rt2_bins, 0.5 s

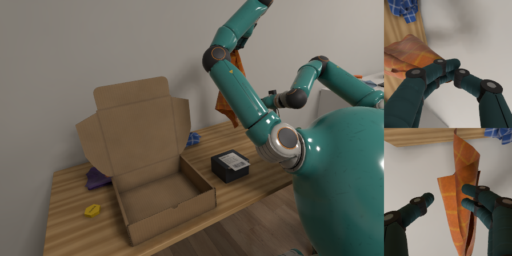R 446 75 1046, 95 7 -31, -8 100 0, 40, tips 0 -29 145, 12 27 147, -12 27 146. L 543 142 1301, 73 13 -67, 68 -6 73, 0, tips 0 4 142, 12 8 141, -12 -1 145. Base. Camera -398 628 1362, 89 -25 -39, -30 -95 -9

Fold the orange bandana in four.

0 142 128 122 128 128 128 174 128 128 128 128 128 128 128 128 128 128 128 128 128 128 128 255 128 128 128 128 128 128 128 128 128 128 128 128
